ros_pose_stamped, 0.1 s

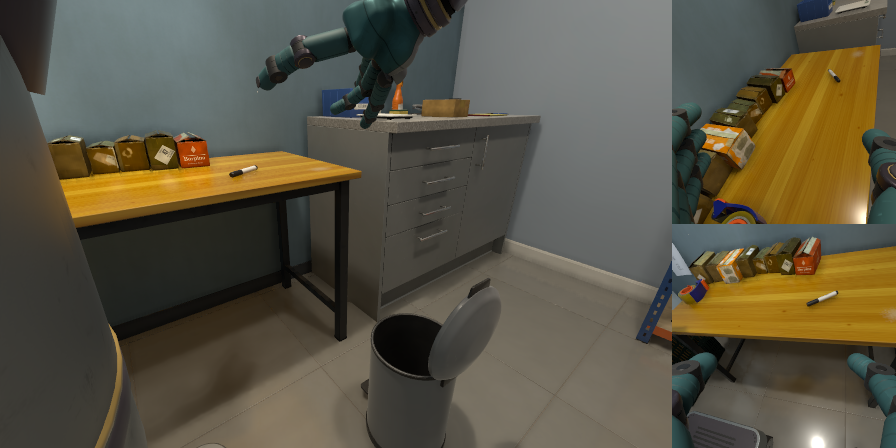R 355 -553 986, 81 33 -49, 25 -94 -23, 174, tips 0 -104 232, 37 164 207, 0 98 234, -37 164 207. L 692 75 1045, 50 -79 -35, -86 -42 -29, 202, tips 0 120 232, 37 -117 234, 0 -117 234, -37 -117 234. Camera -206 -200 967, 75 -55 -37, -60 -80 0
right_pose: {position: {x: 0.3550, y: -0.5529, z: 0.9864}, orientation: {x: -0.860, y: -0.052, z: -0.480, w: 0.163}}
right_gripper: {position: 0.1738}
right_thumb: {thumb_x: 0.0000, thumb_y: -0.1043, thumb_z: 0.2319}
right_index: {index_x: 0.0368, index_y: 0.1641, index_z: 0.2066}
right_middle: {middle_x: 0.0000, middle_y: 0.0977, middle_z: 0.2345}
right_ring: {ring_x: -0.0368, ring_y: 0.1641, ring_z: 0.2066}
left_pose: {position: {x: 0.6916, y: 0.0754, z: 1.0450}, orientation: {x: 0.648, y: -0.504, z: 0.537, w: 0.193}}
left_gripper: {position: 0.2017}
left_thumb: {thumb_x: 0.0000, thumb_y: 0.1196, thumb_z: 0.2318}
left_index: {index_x: 0.0368, index_y: -0.1169, index_z: 0.2345}
left_middle: {middle_x: 0.0000, middle_y: -0.1169, middle_z: 0.2345}
left_ring: {ring_x: -0.0368, ring_y: -0.1169, ring_z: 0.2345}

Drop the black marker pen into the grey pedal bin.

right_pose: {position: {x: 0.4010, y: -0.5472, z: 0.9858}, orientation: {x: -0.893, y: -0.031, z: -0.423, w: 0.148}}
right_gripper: {position: 0.1572}
right_thumb: {thumb_x: 0.0000, thumb_y: -0.0973, thumb_z: 0.2319}
right_index: {index_x: 0.0369, index_y: 0.1644, index_z: 0.2063}
right_middle: {middle_x: 0.0000, middle_y: 0.0857, middle_z: 0.2345}
right_ring: {ring_x: -0.0369, ring_y: 0.1644, ring_z: 0.2063}
left_pose: {position: {x: 0.6912, y: 0.0753, z: 1.0452}, orientation: {x: 0.647, y: -0.505, z: 0.537, w: 0.194}}
